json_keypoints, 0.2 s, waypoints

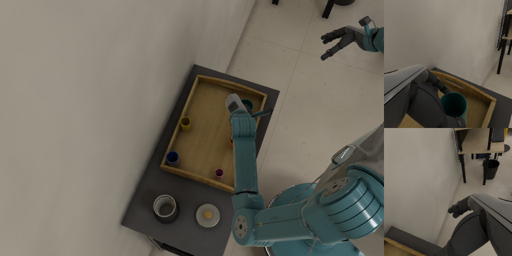R 411 -169 278, 43 66 -62, 52 -74 -42, 96, tips 15 -12 123, 21 106 124, 4 106 125. L 475 81 97, 0 -53 -85, -100 1 0, 31, tips 15 -14 124, 15 -77 125, 6 -44 70. Base. Camera 91 559 1284, 34 -22 -92, -62 -78 -4
{"right": {"points": [359.7, -247.7, 352.8, 380.9, -125.9, 303.0, 441.3, -211.8, 253.8], "thumb": [15.0, -11.9, 123.1], "index": [21.2, 105.6, 124.3], "middle": [4.0, 106.2, 125.3]}, "left": {"points": [475.4, 144.1, 198.9, 449.4, 81.1, 96.9, 500.4, 80.6, 96.9], "thumb": [15.3, -14.3, 124.1], "index": [15.4, -77.0, 125.4], "middle": [6.2, -43.7, 69.6]}, "base": [0.0, 0.0, 0.000]}

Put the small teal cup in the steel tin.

{"right": {"points": [359.6, -247.6, 352.8, 380.8, -125.8, 303.0, 441.3, -211.8, 253.8]}, "left": {"points": [466.5, 167.5, 238.5, 451.0, 103.4, 136.5, 487.5, 105.0, 136.5], "thumb": [16.1, -25.8, 122.4], "index": [16.4, -65.8, 123.7], "middle": [6.2, -43.7, 67.1]}, "base": [-0.2, 0.1, 0.000]}
